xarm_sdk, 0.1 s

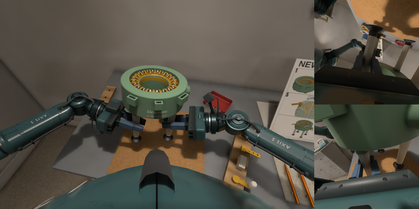R 396 -32 132, 16 96 -21, 96 -20 -18, 21. L 378 52 142, -26 -95 -20, 96 -22 -20, 20. Base. Head 0 49. Camera 108 0 551, 66 0 -75, 0 -100 0
right.set_servo_cartesian([395.8, -31.7, 132.4, -138.8, -73.8, 38.1])
right.set_gripper_position(159)
left.set_servo_cartesian([377.8, 52.1, 142.0, -135.7, 73.6, 120.3])
left.set_gripper_position(158)
base.move(0.0, 0.0, 0.0)
head.move(-0.1, 48.9)

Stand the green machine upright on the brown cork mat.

right.set_servo_cartesian([398.6, -31.7, 116.2, -162.8, -75.6, 61.4])
right.set_gripper_position(0)
left.set_servo_cartesian([379.7, 51.0, 122.0, -158.4, 75.1, 97.9])
left.set_gripper_position(3)
base.move(-0.1, -0.2, 0.0)
